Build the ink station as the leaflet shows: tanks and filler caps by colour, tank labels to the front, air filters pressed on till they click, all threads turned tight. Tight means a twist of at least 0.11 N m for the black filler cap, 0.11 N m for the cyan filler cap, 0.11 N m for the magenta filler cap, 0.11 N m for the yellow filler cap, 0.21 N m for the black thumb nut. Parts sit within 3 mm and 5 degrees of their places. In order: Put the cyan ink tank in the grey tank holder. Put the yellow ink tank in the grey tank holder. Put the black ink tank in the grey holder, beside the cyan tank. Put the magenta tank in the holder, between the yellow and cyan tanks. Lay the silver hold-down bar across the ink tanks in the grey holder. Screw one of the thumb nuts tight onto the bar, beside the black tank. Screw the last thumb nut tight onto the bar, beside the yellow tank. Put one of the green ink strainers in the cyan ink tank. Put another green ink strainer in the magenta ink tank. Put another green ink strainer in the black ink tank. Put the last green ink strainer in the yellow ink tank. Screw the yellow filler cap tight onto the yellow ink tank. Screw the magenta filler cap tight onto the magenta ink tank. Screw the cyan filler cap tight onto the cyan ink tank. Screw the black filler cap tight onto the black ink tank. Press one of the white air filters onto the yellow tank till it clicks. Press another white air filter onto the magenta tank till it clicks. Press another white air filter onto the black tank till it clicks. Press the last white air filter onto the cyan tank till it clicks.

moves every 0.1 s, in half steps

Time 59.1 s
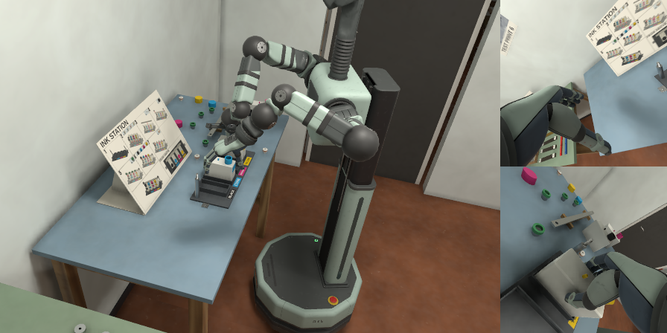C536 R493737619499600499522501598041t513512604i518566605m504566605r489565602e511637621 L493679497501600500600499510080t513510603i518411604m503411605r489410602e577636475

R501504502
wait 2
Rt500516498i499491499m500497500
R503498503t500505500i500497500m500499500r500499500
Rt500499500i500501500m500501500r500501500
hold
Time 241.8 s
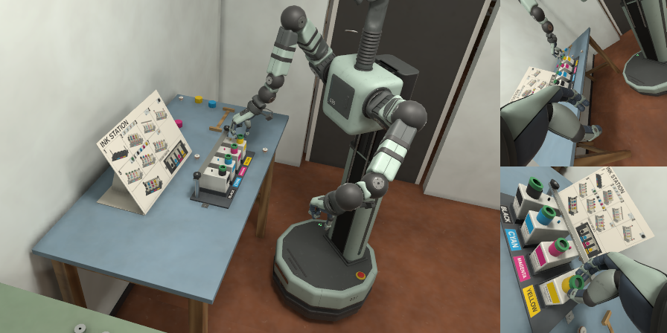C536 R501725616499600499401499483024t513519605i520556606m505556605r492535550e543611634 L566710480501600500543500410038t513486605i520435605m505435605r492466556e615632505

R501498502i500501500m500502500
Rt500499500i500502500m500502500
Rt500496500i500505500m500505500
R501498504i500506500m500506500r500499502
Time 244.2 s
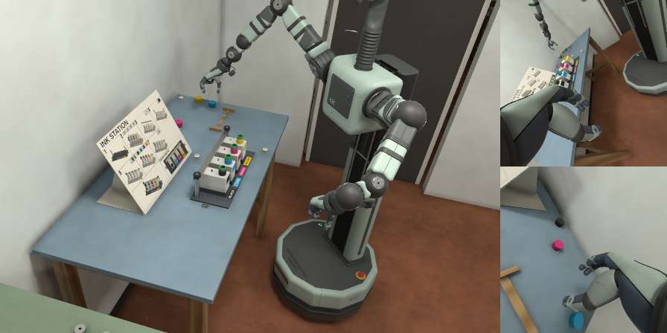C536 R464719702500600500400500501053t513507605i520572606m505572605r492534556e536617697 L566710481501600500543500410038t513486605i520435605m505435605r492466556e615632505

R460500595501506502500
R460500595501506502500e491544539
R460510595500506500500
R461522593500506500500
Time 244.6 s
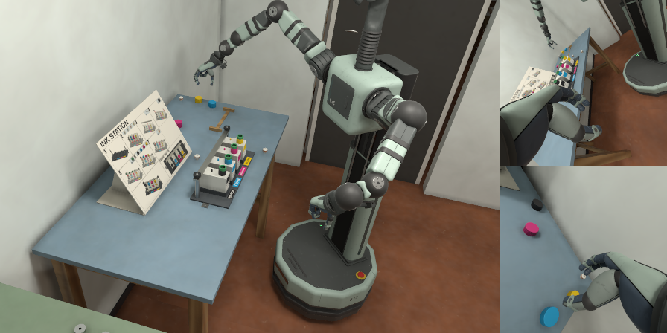C536 R455721723500600500400500505053t513507605i520572606m505572605r492534556e533627705 L566710481501600500543500410038t513486605i520435605m505435605r492466556e615632505

R463538584501506502500
R465554579501506502500
R473560565
R481560552501504502500
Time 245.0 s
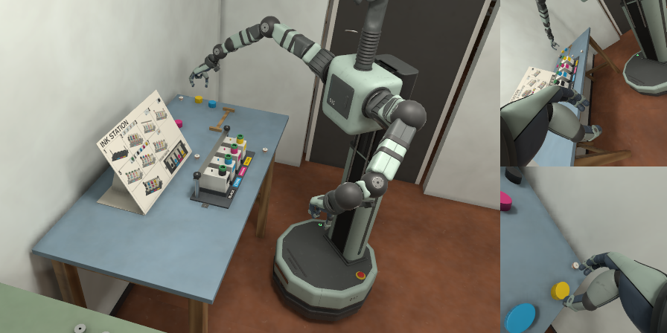C536 R448733739500600500400500509053t513507605i520572606m505572605r492534556e528645711 L565710481501600500543500410038t513486605i520435605m505435605r492466556e615632505

R490546531
R497526514
R501510502
hold
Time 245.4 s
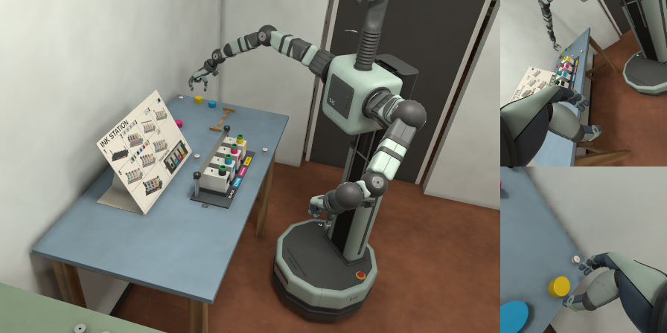C536 R447739742500600501400500510053t513507605i520572606m505572605r492534556e526655712 L565710481501600500543500410038t513486605i520435605m505435605r492466556e615632505

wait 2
R502498499
hold
R502502499
R504510499
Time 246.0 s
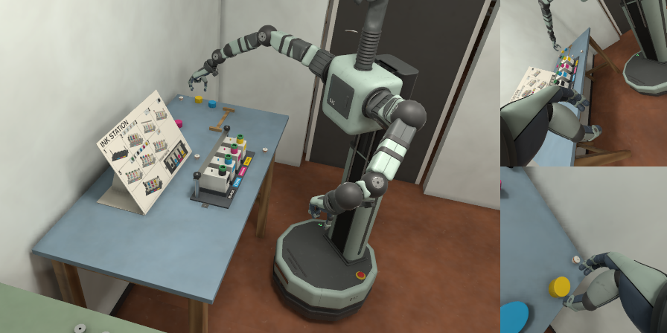C536 R447739742499600501400499510053t513507605i520572606m505572605r492534556e526656712 L565710481501600500543500410038t513486605i520435605m505435605r492466556e615632505

R503522497
R501540497
R502548499t500502500i500498500m500497500
R504542501t500506500i500495500m500494500
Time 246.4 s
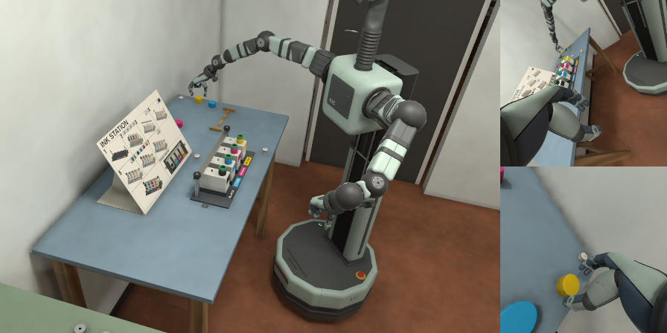C536 R447746742500600501400500510053t513507605i520572606m505572605r492534556e525663712 L566710481501600500543500410038t513486605i520435605m505435605r492466556e615632505

R504530499t500509500i500491500m500491500
R504518499t500510500i500490500
Rt500505499i499497499m500497499r500500499
R501500497t500499500i500498500m500499500r500499500
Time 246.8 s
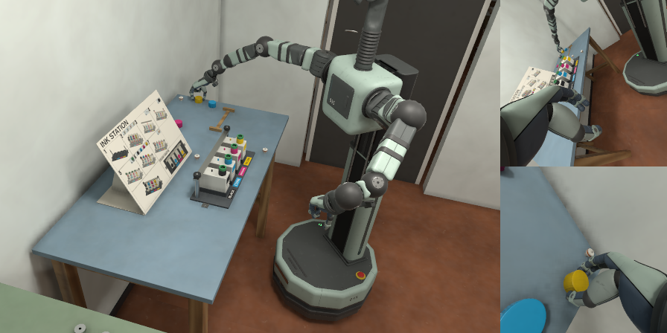C536 R447752742499600501400499509035t513516605i520563606m505564605r492534555e525667711 L565710481501600500543500410038t513486605i520435605m505435605r492466556e615632505

Rt500498500m500496500r500500501
Rt500507499i500495500m500496500r500500499
Rt501517496i499491498m500493498r500500498
R504498501t502525493i498488497m500490496
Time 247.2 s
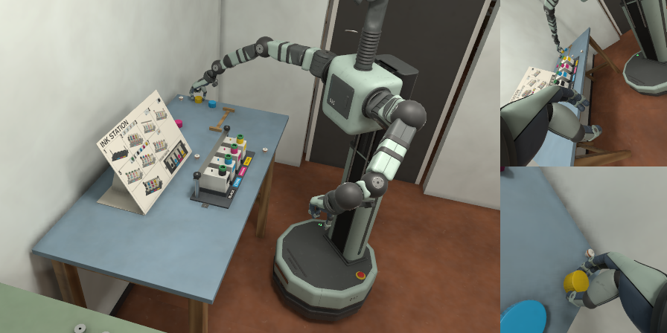C536 R446752742499600501400499509032t512516604i520561606m505561605r492534555e525668711 L565710481501600500543500410038t513486605i520435605m505435605r492466556e615632505

Rt502522494r500500497
Rt502522494i499487497m500489496
Ri499488497m500490497r500500498
Rt502520495r500500498
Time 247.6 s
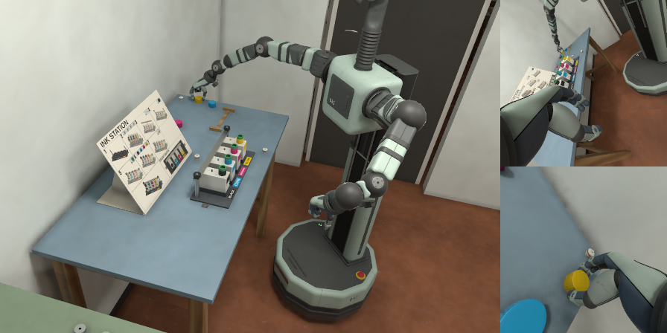C536 R447752742499600501400499509031t512517604i521561605m505561605r492534552e525668711 L565710481501600500543500410038t513486605i520435605m505435605r492466556e615632505

Rt502519496i498490498m500491498r500500498
R503496497t502517496m500492498r500500498
R505496496t502516496i499491498m500493498r500501498
Rt502514497i499492498m500494498r500501498
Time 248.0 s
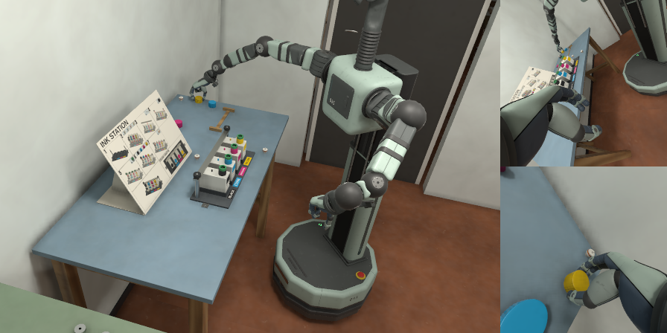C536 R447752741500600501400499509031t512517604i520561605m505561605r492534549e525667711 L565710481501600500543500410038t513486605i520435605m505435605r492466556e615632505

Rt501512498i499493499
Rm500495499r500501499
Rt501513497m500494498r500501499
R502490499t501514497
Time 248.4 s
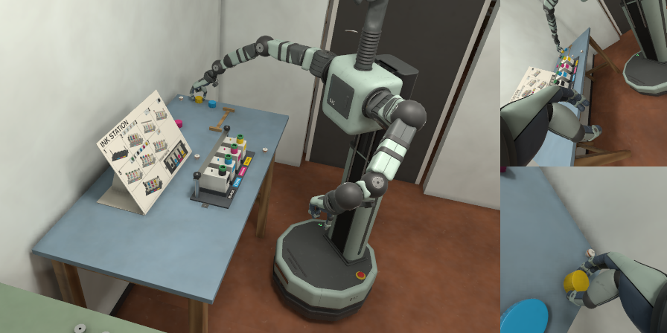C536 R447752741499600501400499509032t513517604i520561606m505561605r492535548e525667711 L565710481501600500543500410038t513486605i520435605m505435605r492466556e615632505

R502480499
R503464497500498500500
R505444496
R511426483500490500500
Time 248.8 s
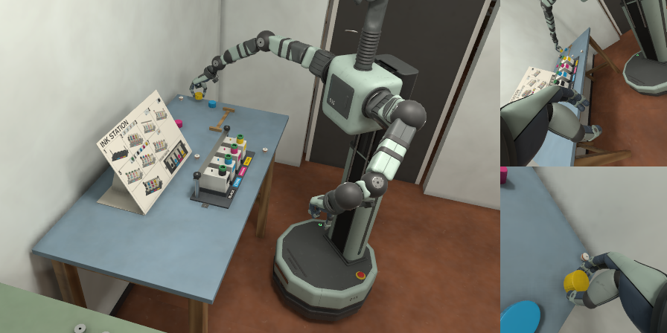C536 R447745741499600501400499509031t513517604i520561606m505561605r492536547e526659712 L565710481501600500543499410038t513486605i520435605m505435605r492466556e615632505

R517416466500478500500
R525410446500466500500
R533410428500454500500
R541414415500444500500
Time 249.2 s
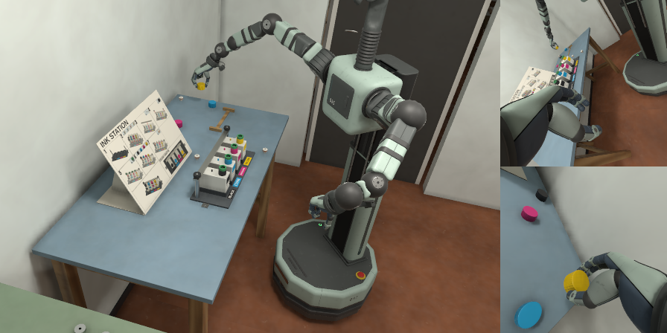C536 R452726730499600501401499484031t513517604i520561606m505561605r492536547e531640712 L566710481501600500543499410038t513486605i520435605m505435605r492466556e615632505

R545424407499438498500
R545440403499434498500
R545460401500432500500
R544478399500432500500
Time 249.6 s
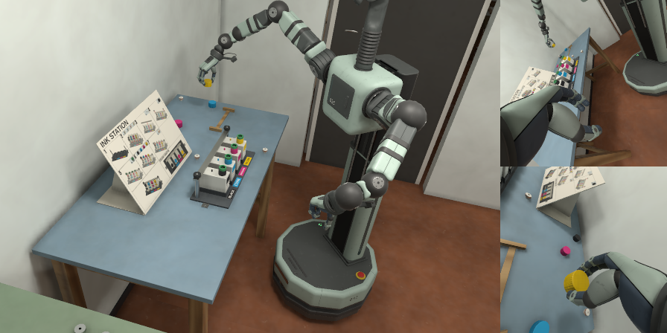C536 R461713709499600501420500440031t513517604i520561606m505561605r492536547e534627706 L566710481501600500543500410038t513486605i520435605m505435605r492466556e615632505

R544492399499432498500
R546498398499432498500
R547500400499434498500
R545498401499434498500e482494462
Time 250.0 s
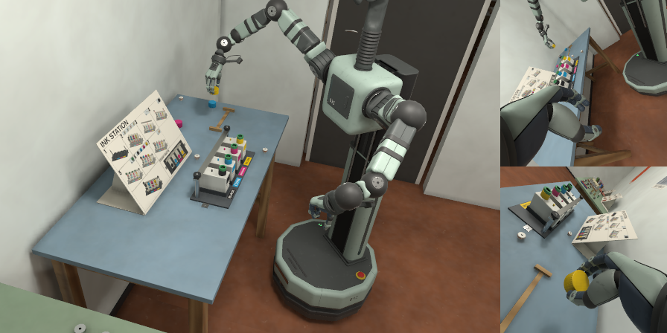C536 R471713687499600501460501408031t513517604i520561606m505561605r492536547e532623698 L565710481501600500543499410038t513486605i520435605m505435605r492466556e615632505

R545498401500434500500
R547498402498434501500
R547500402497434499500
R545500403499434498500
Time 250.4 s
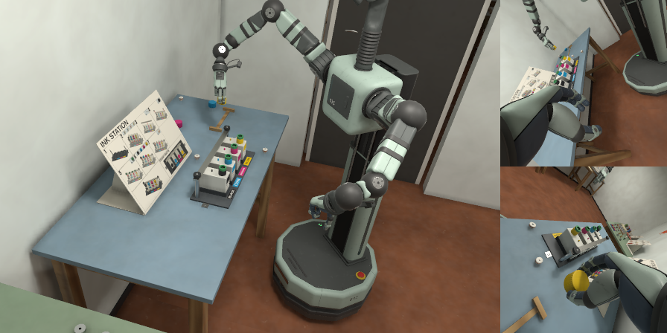C536 R480712664499600500510500401031t513517604i520561606m505561605r492536547e527621687 L566710481501600500543500410038t513486605i520435605m505435605r492466556e615632505

R545500403500434500500
R545498403500434500500
R545498403500436500500
R545500403500436500500
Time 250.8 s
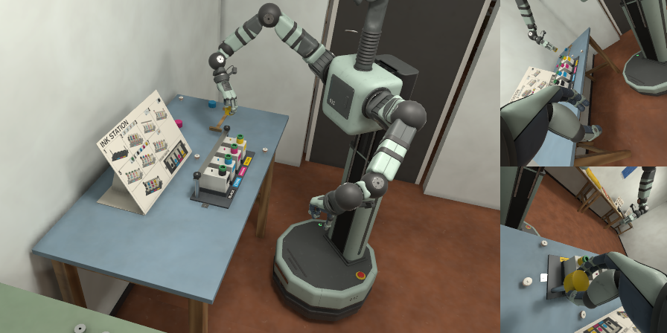C536 R490712642499600501557501418031t513517604i520561606m505561605r492536547e524621670 L566710480501600500543500410038t513486605i520435605m505435605r492466556e615632505

R545500403499434498500
R544506410499438498500
R538518422498446501500
R529524440498458501500
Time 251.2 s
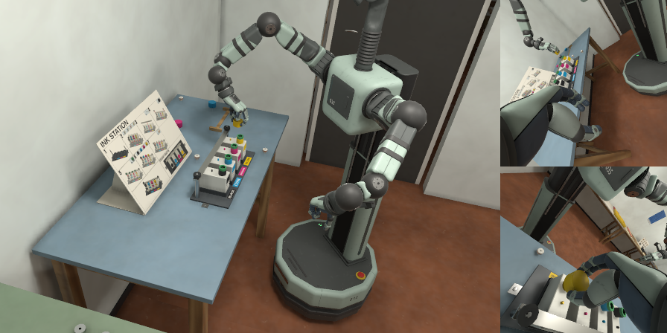C536 R499714622499600500588501453031t513517604i520561606m505561605r492536547e523625652 L566710480501600500543500410038t513486605i520435605m505435605r492466556e615632505

R518522462500474500500
R510514481500486500500
R506506498
hold
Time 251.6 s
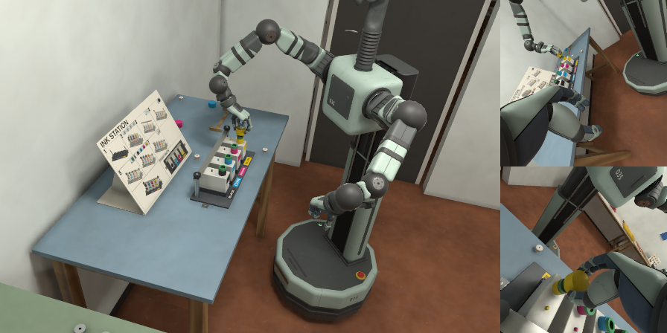C536 R501718616499600500594501465031t513517604i520561606m505561605r492536547e522628646 L566710480501600500543500410038t513486605i520435605m505435605r492466556e615632505

hold
hold
hold
hold
R499500504
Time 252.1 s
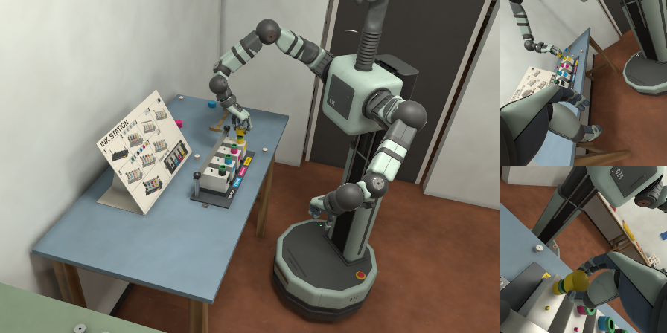C536 R501718616499600500594501465031t513517604i520561606m505561605r492536547e523628646 L566710480501600500543500410038t513486605i520435605m505435605r492466556e615632505

hold
hold
R501500504
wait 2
R501504504
